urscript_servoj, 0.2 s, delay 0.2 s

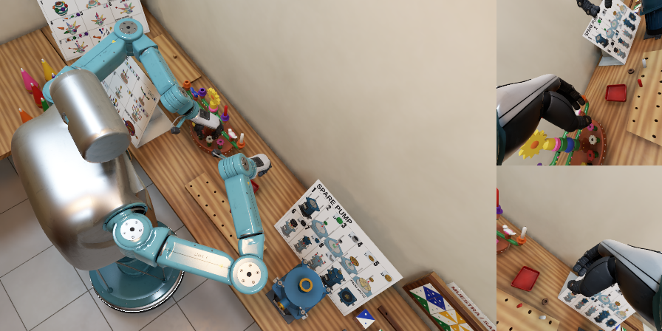R joints 93 55 -79 127 61 -84 69, 458 -191 366, 1 2 -100, 100 6 1, 20, tips 15 29 124, 21 65 125, 4 64 125. L joints 92 33 -92 125 53 -73 70, 420 41 297, -1 0 -100, -88 47 1, 24, tips 15 -27 124, 21 -67 125, 5 -66 125. Torso joints 376. Base. Camera 50 -596 1532, 31 34 -89, 85 -53 10
servoj([1.6220, 0.9588, -1.3717, 2.2240, 1.0627, -1.4594, 1.2021]) # right
rq_move(201) # right
set_thumb([0.015, 0.029, 0.124]) # right
set_index([0.021, 0.065, 0.125]) # right
set_middle([0.004, 0.064, 0.125]) # right
servoj([1.6115, 0.5793, -1.6126, 2.1794, 0.9169, -1.2750, 1.2144]) # left
rq_move(191) # left
set_thumb([0.015, -0.027, 0.124]) # left
set_index([0.021, -0.067, 0.125]) # left
set_middle([0.005, -0.066, 0.125]) # left
set_torso([0.376])
set_base([0.000, 0.000, 0.0000])

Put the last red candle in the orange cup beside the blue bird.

servoj([1.6095, 1.2857, -1.3163, 2.2900, 1.1605, -1.3865, 1.0204]) # right
set_thumb([0.015, 0.029, 0.125]) # right
set_middle([0.004, 0.063, 0.125]) # right
servoj([1.5018, 0.3159, -1.6768, 1.9812, 0.7818, -1.2047, 1.2064]) # left
rq_move(189) # left
set_torso([0.375])
